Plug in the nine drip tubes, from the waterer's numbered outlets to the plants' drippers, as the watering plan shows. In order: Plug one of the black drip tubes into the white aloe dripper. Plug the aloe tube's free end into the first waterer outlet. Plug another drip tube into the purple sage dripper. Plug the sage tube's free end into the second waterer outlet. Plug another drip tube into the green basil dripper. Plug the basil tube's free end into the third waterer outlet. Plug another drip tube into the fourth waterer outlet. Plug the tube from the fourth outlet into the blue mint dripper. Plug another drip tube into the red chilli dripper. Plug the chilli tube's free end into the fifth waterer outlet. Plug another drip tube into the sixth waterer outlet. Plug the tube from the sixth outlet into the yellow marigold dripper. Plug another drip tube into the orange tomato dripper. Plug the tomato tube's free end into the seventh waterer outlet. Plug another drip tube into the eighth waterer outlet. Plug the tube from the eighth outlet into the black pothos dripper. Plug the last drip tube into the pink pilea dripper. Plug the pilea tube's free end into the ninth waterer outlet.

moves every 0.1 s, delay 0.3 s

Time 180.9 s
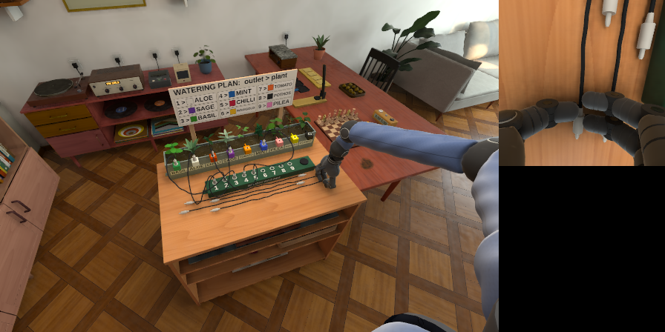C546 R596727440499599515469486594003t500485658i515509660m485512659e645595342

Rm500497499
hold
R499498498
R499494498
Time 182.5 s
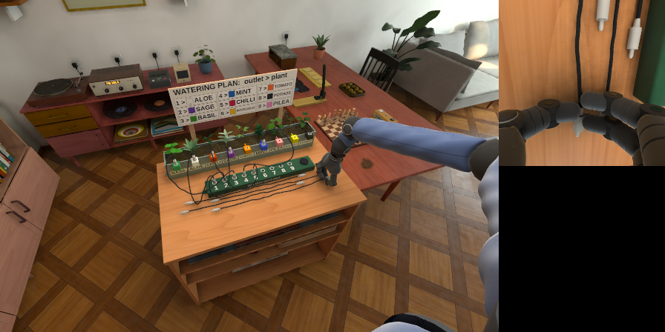C547 R596722439497599516472484595000t500487659i515507659m485512660e648593340

R488463490510511513500t500509495i500494497e532490466
R478468487510511514500m500491496e527495468
R468477484509511515500t500510494i500494496m500491495e521500472
R462484483508510515500
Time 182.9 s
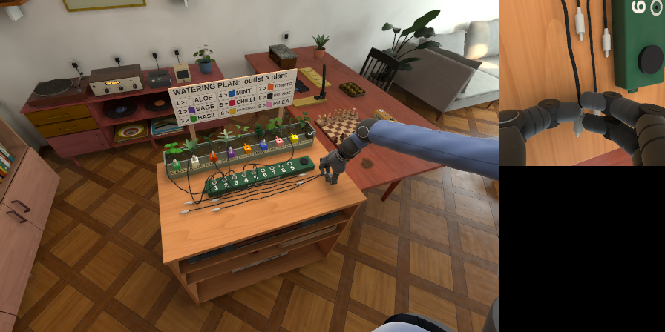C547 R594711438486595529489469594000t500487659i515507660m485511661e660589329

R460490482508509515500t500510494i500493496m500490495
R460495482508509516500
R459497482508509517500t500511493i500492495m500489494
R458499482508509517500
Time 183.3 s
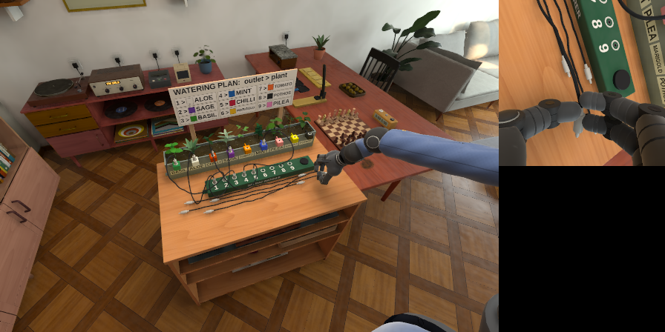C546 R581701432474586544511458590000t500488659i515506659m485511661e669588318

R458499484507509517500e501517487
R457499486507508518500t500513492i500491495m500488494e498518491
R456499490507507518500
R456500495506507518500
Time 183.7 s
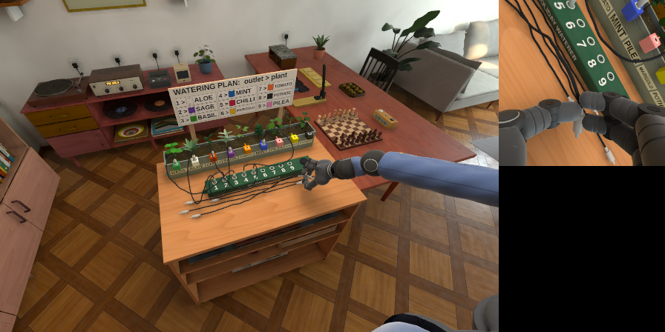C546 R564700426462573556533454582000t500488659i515506659m485511661e672593310

R456500501506506518500t500514491i500490494m500486493
R461500512506506519500
R465500522505506519500e477535507
R468501529505505519500t500515490i500489493m500485492e473535510
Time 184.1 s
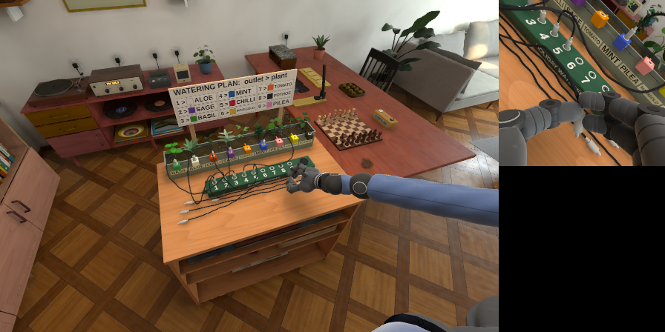C546 R546700424452558566553459574000t500488659i515505660m485512661e670603308

R470503531505504519500e470536510
R473504531505503519500e468537509
R475504529505503519500e466538507
R478505524504503519500e465538504
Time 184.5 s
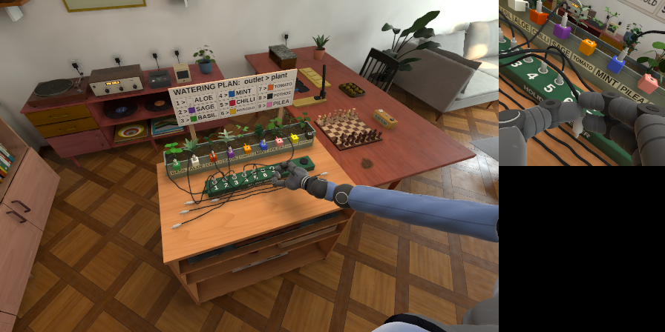C546 R532700434444539573568471567000t500488659i515505659m485511661e661617310

R481505520504502519500e466536503
R485506516503501514500e470529503
R488506512502501509500e476521504
R492503508
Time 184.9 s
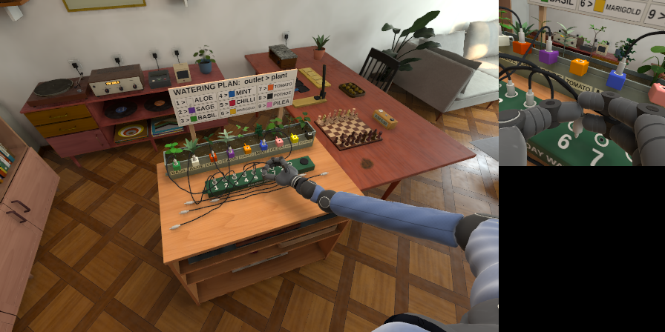C546 R522701446439519577576488564000t500488659i515505659m485511661e648632313

R495503504
hold
hold
hold
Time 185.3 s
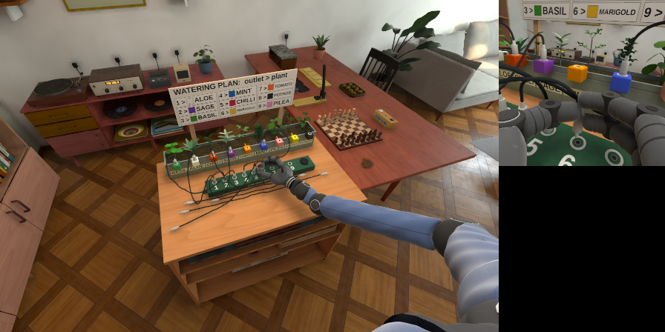C546 R518703451438510578578495563000t500488659i515504659m485511661e638640315

hold
hold
R498498499
hold
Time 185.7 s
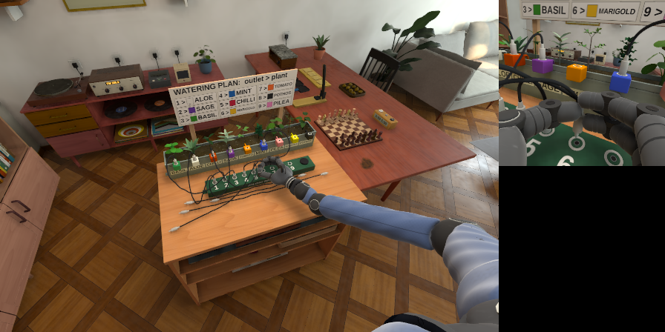C546 R518704451438510578578495563000t500488659i515504659m485511661e638641315

R499498499
hold
hold
hold
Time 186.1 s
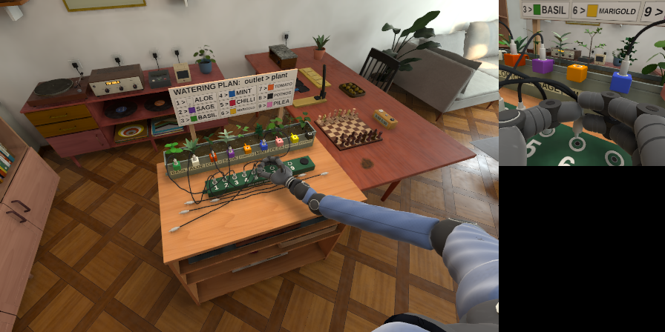C546 R518704451438510578578495563000t500488659i515504659m485511661e637641315

hold
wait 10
R501500499
R502502499
R502503498
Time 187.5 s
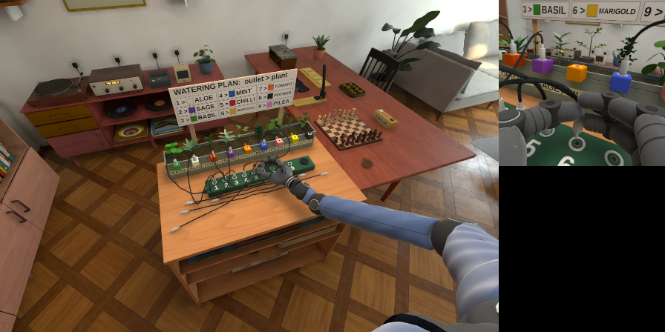C546 R518704451438510578578495563000t500488659i515504659m485511661e637641315

R500503499
R499503499
R499503499
R499504498501500500500
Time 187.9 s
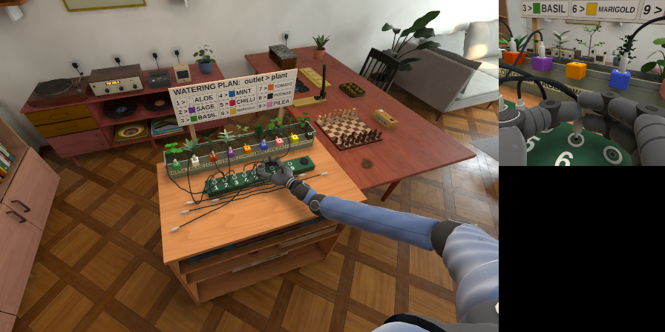C546 R519705451438510578578495563000t500488659i515504659m485511661e637641315

R499504498502500500500
R499505497502500499500
R499507497502500499500
R500507497
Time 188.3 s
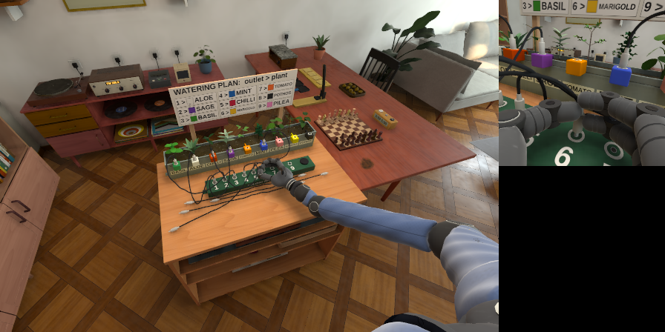C546 R519707451438509578578494563000t500488659i515504659m485511661e636642314

R500508497
R500508498
hold
R500505498
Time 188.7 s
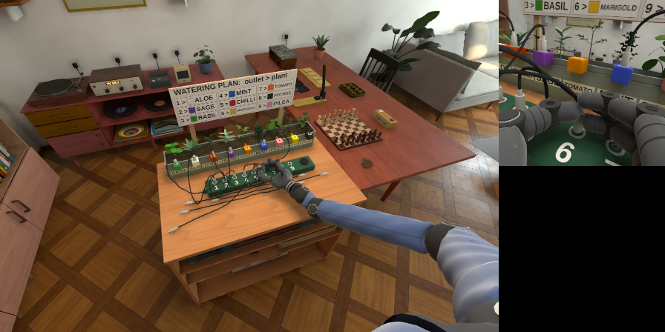C546 R519709451438507578578492562000t500488659i515504659m485511661e635644314

hold
hold
R500502498t500514491i500492495m500487492
R500499497t500504495i500502498m500496496
R503497494t500493499i500513500m500506498
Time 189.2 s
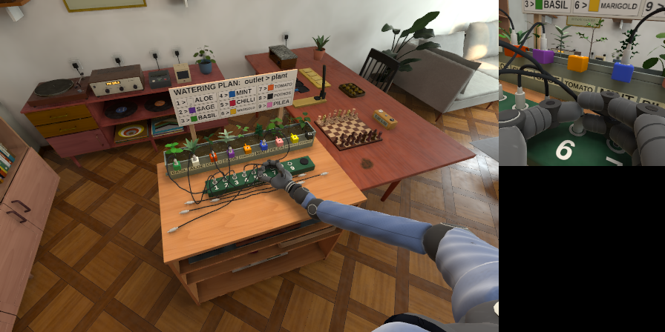C546 R519710451438507578578492562000t500488659i515504659m485511661e634645314

R507495488t500489501i500517501m500510499e511493496
R515492479500499496500t500488502i500516502m500511500
R521487471499499491500t500493501i500509502m500507501
R523484463499498486500t500498499i500503500m500502500
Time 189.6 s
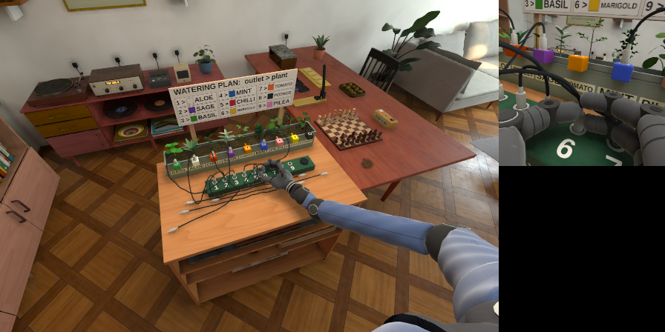C546 R520709449438508578578492562004t500485658i515510658m485513659e635644313

R519480459498497483500e544458490
R503476459498495481500
R486473461498494480500
R471472466498494480500
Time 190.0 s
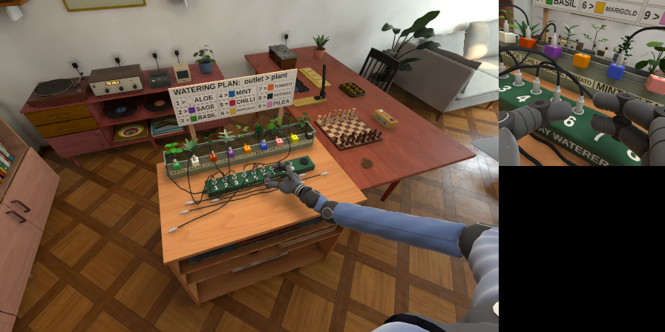C546 R528705437439518577575482564023t500476659i515522660m485522660e649635308

R462473472497494481500
R457474476497493481500e494483525
R456474478497492481500
R455474479496491481500
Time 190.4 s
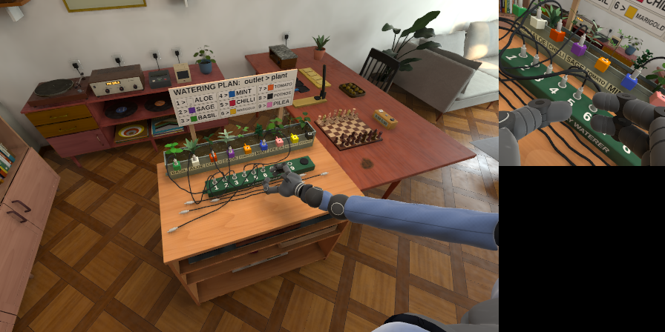C546 R522695421442537572563464569023t500477658i515522660m485522660e660620308

R456476480496491482500
R465479485496490482500e476484540
R476485489498488481500e477480539
R488491495507480477500e485479529
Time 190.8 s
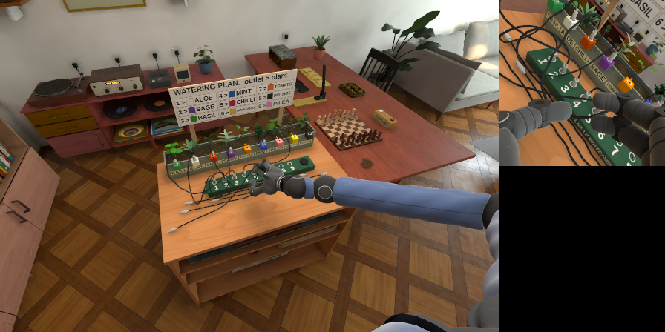C546 R504685412447555564543453577023t500477658i515522660m485522660e655616319

R496497498517471473500e494481518
R499498500522467472500e498481513
R499498499523466472500
R498498499523465471500
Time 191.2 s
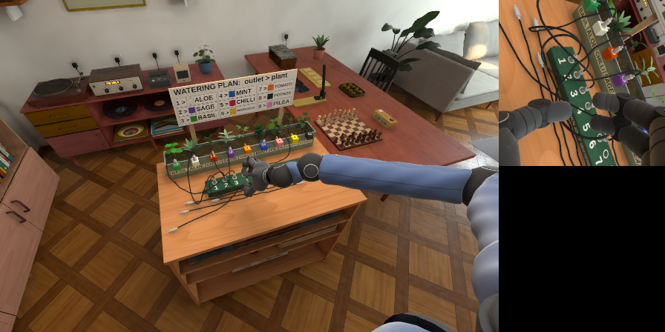C546 R496681408452567557508439579023t500477658i515522660m485522660e647609333

R498499499523465471500
R499499499523465472500e499481510
R500499499524466472500
R500498499524466472500
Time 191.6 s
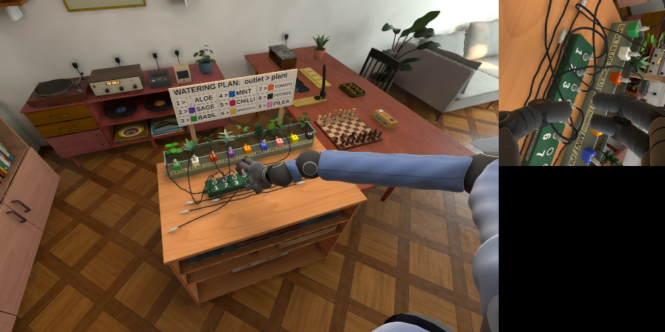C546 R496681408453568556446427543023t500477658i515522660m485522660e646602338

R499499499523466472500e499483509
R499499499523465472500
R499499499524465472500e497480510
R499498499523466472500
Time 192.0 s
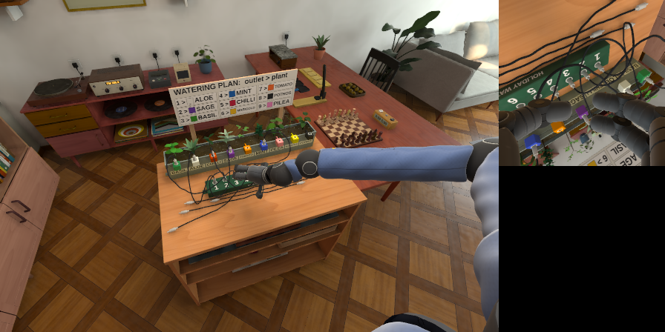C546 R496681408452568556413453483023t500477658i515522660m485522660e645595342

R499498499516477481500
R499499499507491492500
hold
hold
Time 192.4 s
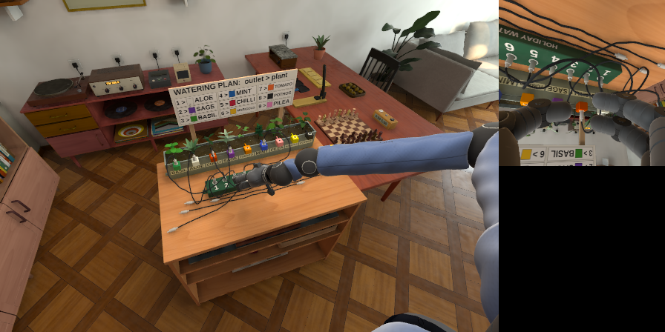C546 R496681408452568556425502434023t500477658i515522660m485522660e643587347

R491499495499495494500
R480501490499490487500
R464502484499487484500
R454505479499487484500e443489540
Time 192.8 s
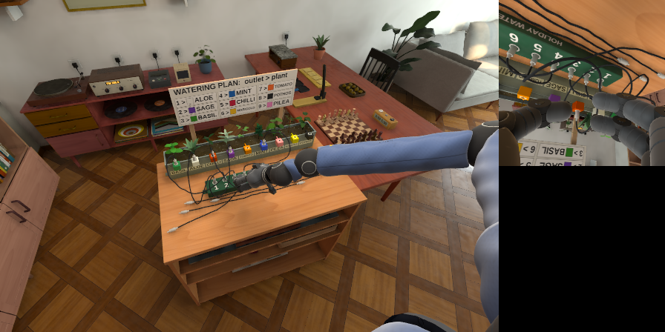C546 R496681408453569556428506431023t500477658i515522660m485522660e643586347

R449504477498487485500e433490540
R448505476498486485500e428491537
R449505475497486485500e426489534
R449505475497486485500e423489530
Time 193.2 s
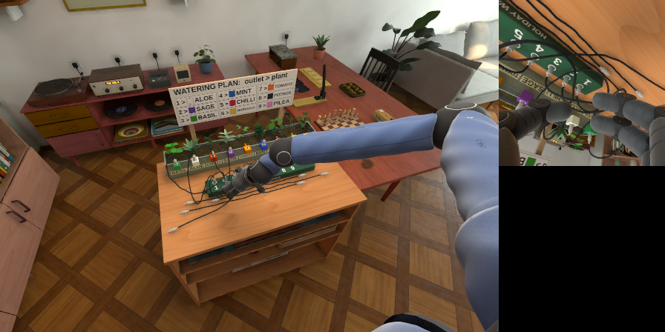C546 R480683400459578547445519419023t500477658i515522660m485522660e626583360

R448506475497485486500e422490524
R448507476497485487500
R449508476496485487500
R449510476496484488500
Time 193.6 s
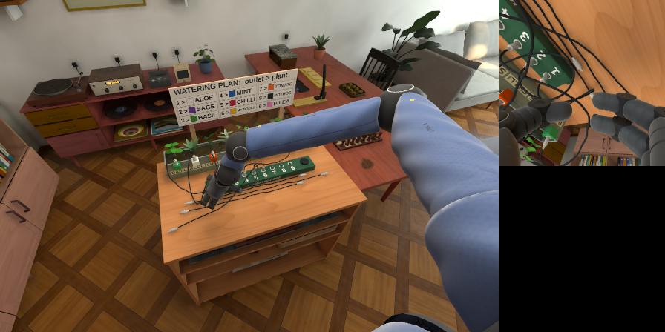C547 R460687390467587536468525409023t500477658i515522660m485522660e596579374

R450513477496484488500
R452517477495484489500e428502498
R457525479495484490500e435507494
R464534483495483491500e444512491
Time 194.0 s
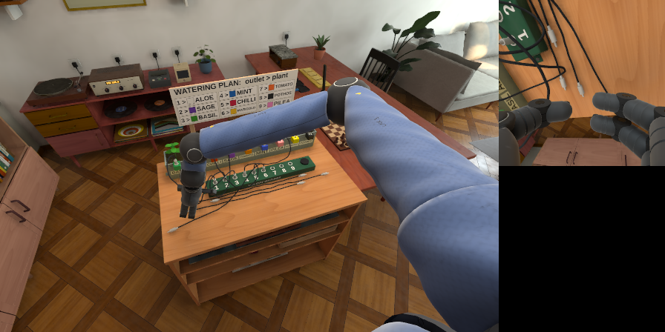C547 R439691379476594524495524403023t500477658i515522660m485522660e564577379

R477541489494483491500e455518489
R489542495494483492500
R496536498494483493500
R498528500494484493500
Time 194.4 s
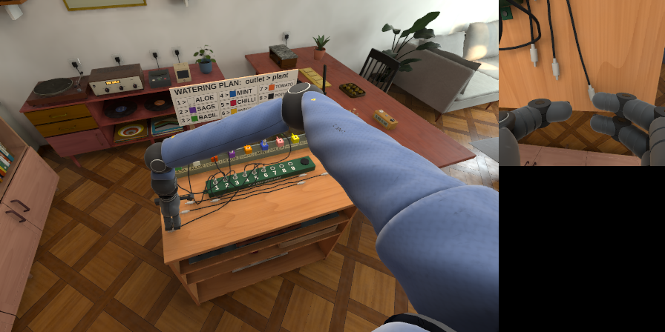C546 R422704371486598512522515404023t500477658i515522660m485522660e536579377

R499519500495488495500
R499511499497493497500
R499503499499497499500
R500500499
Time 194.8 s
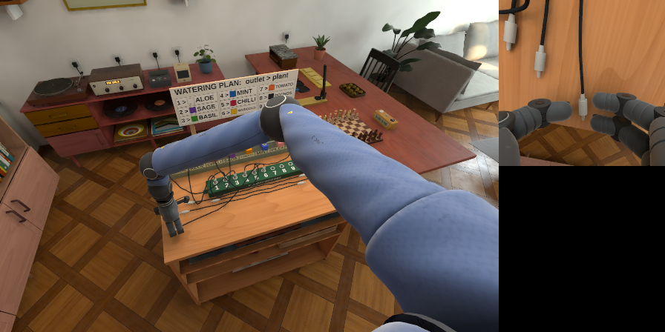C547 R421719371495600500545502411023t500477658i515522660m485522660e523586373

R501499500500500500500
hold
R499500499
R499503500
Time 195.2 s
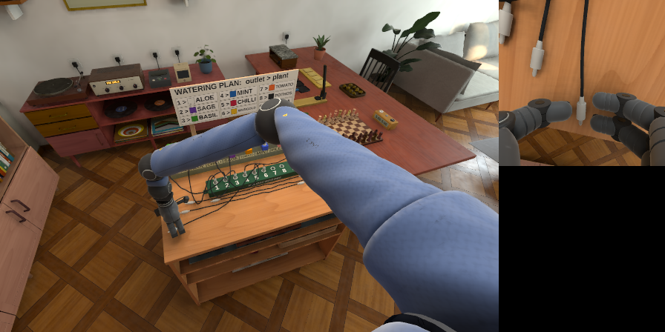C546 R421722371497600498549500413023t500477658i515522660m485522660e520587372

R500507500
R500510500500499500500
R500512500t500505500i500496500m500496500
R500510499t500506500m500495500
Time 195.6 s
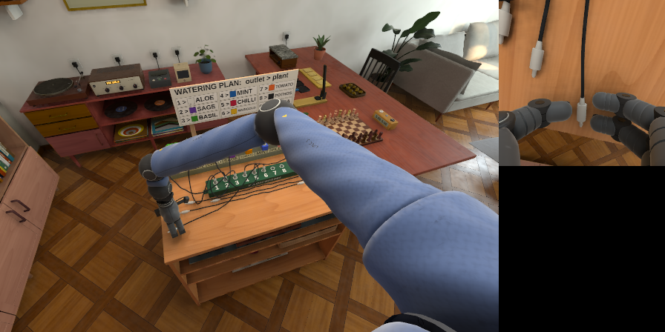C546 R421723371497600498549500413023t500477658i515522660m485522660e520587371

R500506499i500496500m500495500
R499502499t500504500i500496500m500495500
Ri500496500m500495500
Rt500503500i500496500m500495500
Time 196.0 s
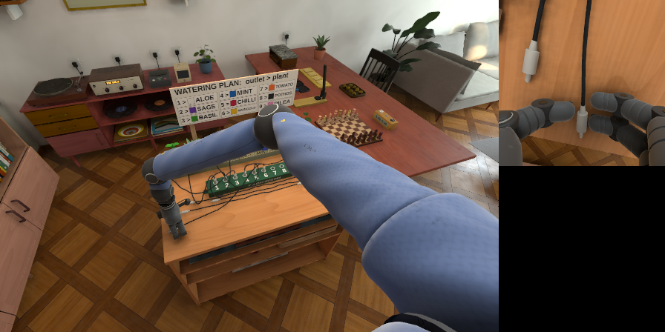C547 R421727371497600498550500414015t500481658i515519660m485518660e519590370

Rt500503500i500496500m500495500
Rt500498500i500496501m500501500
Ri500496501
Ri500495500
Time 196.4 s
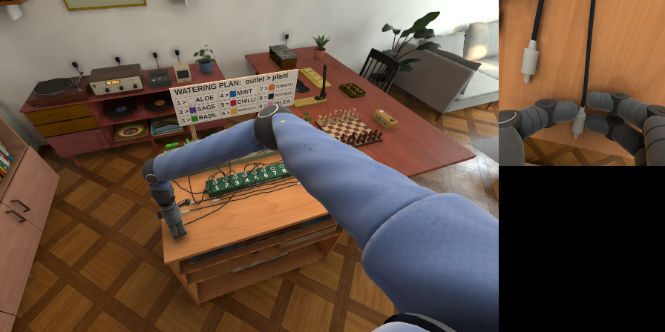C546 R421728371497600498550500413008t500484659i515514660m485514660e519591370

Ri500495500
Ri500495500
Ri500495500
Ri500495500
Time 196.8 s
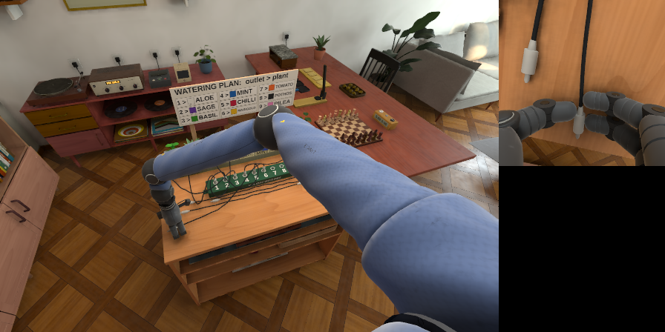C546 R421728371497600498550500413008t500482659i515510660m485515660e519591370

Rt500506498i500497498m500495498
R500497499t500512494i500494495m500490495
R500493499t500517491i500490493m500486493
R499488499t500514492i500491494m500488494
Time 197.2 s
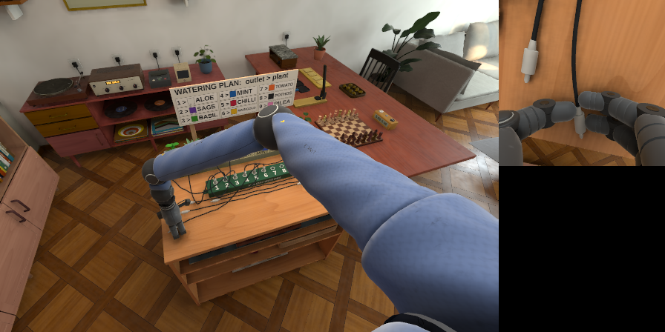C546 R421728371497600498550500413005t500482659i515504660m485515660e519591370

R499485499t500509495i500493497m500491496
R500490499t500506497i500496498m500494497
R500496499
Rm500493497
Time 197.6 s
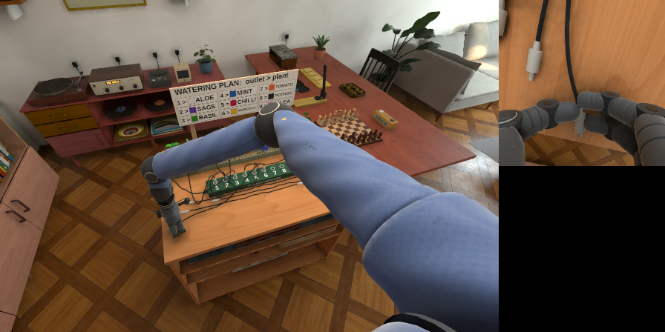C547 R421725371497600498550500413000t500486658i515504659m485513660e520589371

hold
hold
hold
R500499499
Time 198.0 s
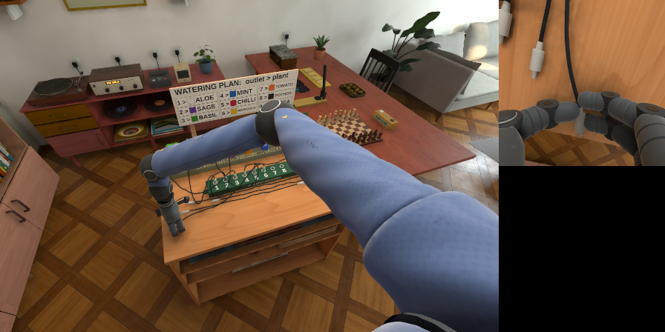C546 R421723371497600498550500413001t500486658i515504659m485513660e520588371

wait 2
R501494498502498501500
R503486497504497503500
R507474497506496505500
R512465496508495507500e532474514
R524461497509494508500t500507496i500494497
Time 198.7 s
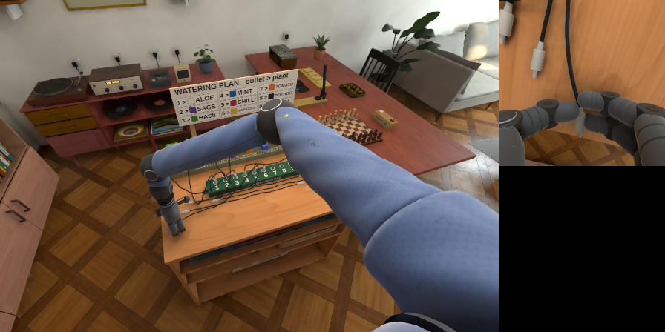C547 R421722371496600500552502414001t500486658i515504659m485513660e521587372

R535463499509493508500t500509495i500493496m500491495
R546471501509493507500t500510494i500492495m500490495
R552480502510493507500t500512493i500491494m500488494
R554486503510493506500t500513493i500490494m500487494
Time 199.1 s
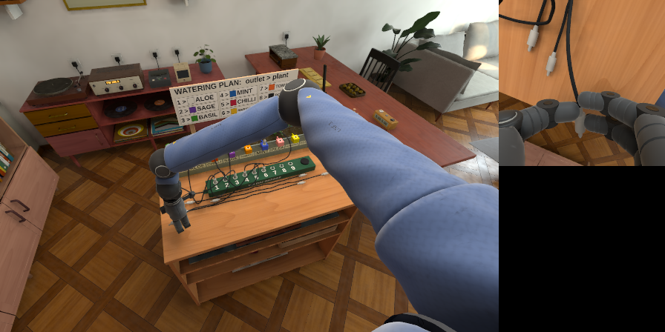C546 R429707371485598511557518420001t500486658i515504659m485513660e534577377

R554488504510493506500t500515491i500489493m500486493e572490498
R554491505510492505500e573491494
R554492504510492505500e578495489
R554493504510493505500i500488493e580499483
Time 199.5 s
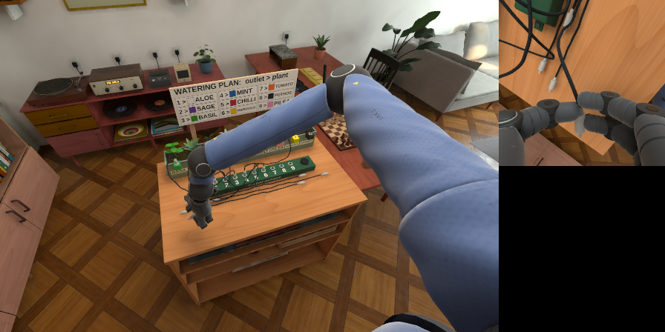C547 R450698372474594524562535430000t500486658i515504659m485513660e562569381

R555494505510493505500e582501476
R554495506511493504500e583502472
R552494506511493504500e580503466
R551494507511492504500e578504460
